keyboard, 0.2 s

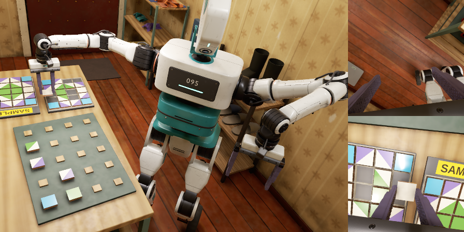R -478 905 1256, 0 100 -1, -89 0 -46, 45. L 393 755 698, 0 100 0, -95 0 31, 128. Base. Camera 971, 11 60 79, 98 -17 0

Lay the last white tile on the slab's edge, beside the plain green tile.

R> f8 w28 e1 x10
